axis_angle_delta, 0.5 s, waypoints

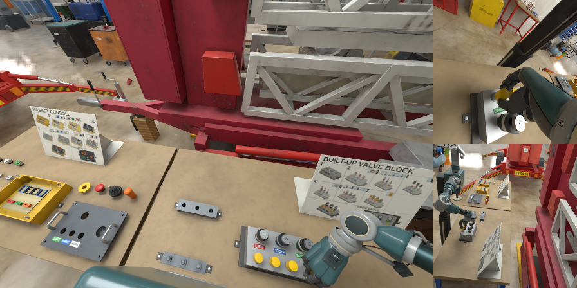R 186 -293 120, -2 -1 -100, -82 57 1, 20, tips 15 29 124, 23 64 125, 6 63 125, -10 43 56, -22 41 51. Base. Camera 128 9 733, 64 13 -75, 19 -98 0

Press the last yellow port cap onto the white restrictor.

position: -0.1 0.0 -2.1; rotation: -0.59 -0.63 0.50 0.1; gripper: 0.5; thumb: 0.1 1.9 -0.6; index: -0.2 -1.1 -0.3; middle: 0.0 -0.9 -0.4; ring: 0.0 0.0 0.0; little: 0.0 0.0 0.0
base: 0.0 0.0 0.0
